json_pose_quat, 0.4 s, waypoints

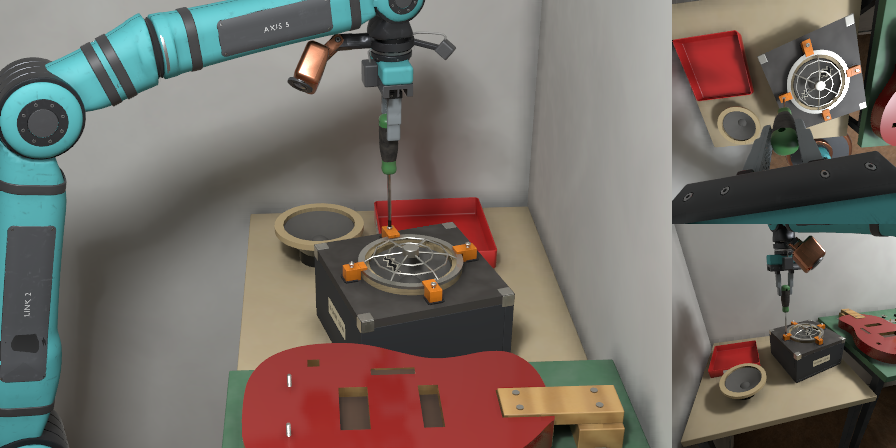R 681 -171 1104, 0 0 -100, -46 -89 0, 31. Base. Camera -357 -1456 1814, 52 72 -47, 81 -59 -2
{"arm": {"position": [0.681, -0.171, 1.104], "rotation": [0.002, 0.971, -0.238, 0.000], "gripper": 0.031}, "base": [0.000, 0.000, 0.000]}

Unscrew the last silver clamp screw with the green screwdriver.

{"arm": {"position": [0.680, -0.171, 1.110], "rotation": [0.002, 0.835, -0.550, -0.002], "gripper": 0.000}}
